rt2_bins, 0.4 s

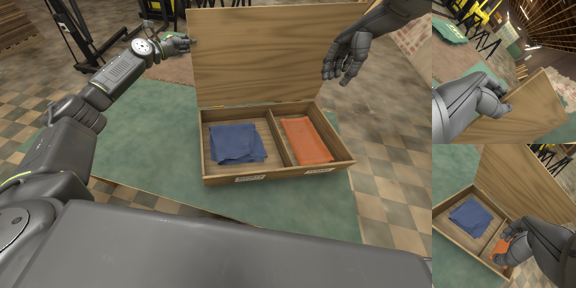R 443 -206 488, -33 -8 -94, 91 22 -34, 33, tips 12 16 105, 18 62 106, 4 63 105, -11 63 102, -23 65 92. L 740 182 414, 25 -97 0, -95 -25 20, 4, tips 13 -28 104, 20 -44 105, 4 -46 105, -11 -46 102, -22 -46 92. Base. Head 8 58. Camera 124 10 675, 52 7 -85, 14 -99 0

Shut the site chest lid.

0 128 128 128 128 128 128 150 128 128 128 128 128 128 128 128 128 128 128 128 128 128 128 108 123 132 133 110 128 255 128 128 128 128 130 127 128 128 128 128 128 128 128 127 128 128 128 128 128 128
